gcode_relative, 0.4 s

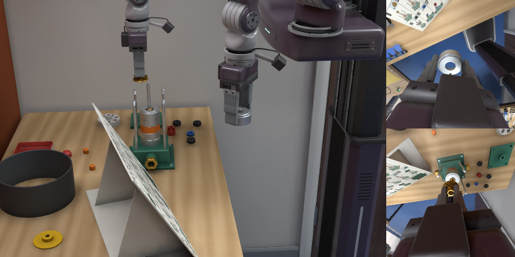R 493 -46 289, 0 1 -100, -1 -100 -1, 17. L 266 332 318, 0 0 -100, -57 -82 0, 59. Base. Camera 458 1505 855, -7 -90 -44, -100 8 -1

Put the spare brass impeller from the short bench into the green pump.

T1 G91 G1 X-19.8 Y-4.3 Z-10.0 A0.0 B0.0 C0.0 S0.0
T2 G91 G1 X-0.3 Y0.0 Z0.1 A0.0 B0.0 C0.0 S49.0
